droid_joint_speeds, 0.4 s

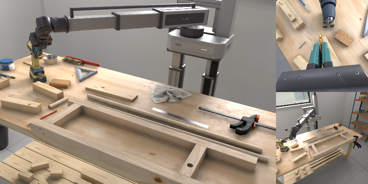R joints 34 229 229 -40 -85 -96, 710 -584 263, -29 -58 -76, -90 44 0, 6. Torso joints 813. Camera 1732 516 740, -80 -41 -44, -48 88 5

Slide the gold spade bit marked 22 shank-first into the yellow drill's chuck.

[0.12, -0.001, -0.001, 0.01, 0.01, -0.02, 1.00, 0.002]
